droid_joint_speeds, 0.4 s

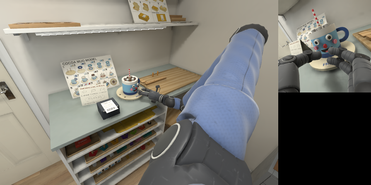R joints 28 113 -96 121 66 -11 -163, 497 -786 71, 99 -16 -6, -17 -89 -43, 14, tips 0 -19 158, 15 18 160, -15 17 160. Torso joints 623. Base. Head -60 32. Camera 97 -87 561, 43 -73 -53, -86 -51 0

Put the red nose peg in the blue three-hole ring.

[0.01, -0.02, 0.06, -0.07, -0.07, -0.01, 0.06, 0.91, 0.000, 0.000, 0.000, 0.000, 0.000, 0.000, 0.000, 0.000, 0.000, 0.000, 0.000, 0.000, 0.000, 0.00, 0.00]
